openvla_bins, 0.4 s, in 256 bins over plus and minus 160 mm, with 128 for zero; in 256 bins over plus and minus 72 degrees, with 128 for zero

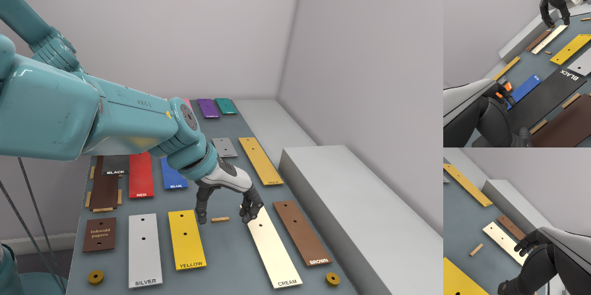R 4 125 577, -10 85 52, 97 -5 26, 64, tips 15 7 125, 21 87 126, 4 87 125. L -251 -10 755, -8 86 50, -96 6 -26, 31, tips 16 -15 111, 16 -78 112, 7 -44 63. Base. Camera 512, 10 -85 -52

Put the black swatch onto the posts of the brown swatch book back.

128 128 128 128 128 128 172 128 128 128 128 128 128 128 128 128 109 130 125 129 128 128 42 128 128 128 128 128 128 128 128 128 128 128 128
